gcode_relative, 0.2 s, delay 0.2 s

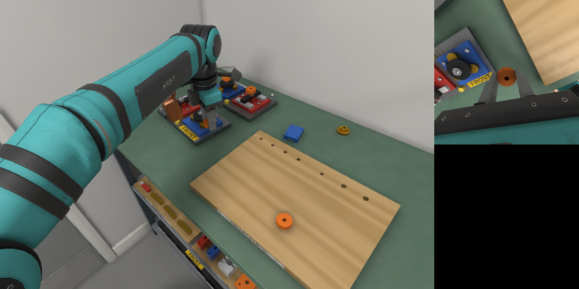R 647 381 111, 0 -1 -100, -18 -98 1, 34. Camera 359 -126 560, 38 63 -68, 81 -58 -8

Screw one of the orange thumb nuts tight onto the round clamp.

G91 G1 X9.8 Y29.4 Z-1.1 A-0.3 B0.1 C8.0 S24.0
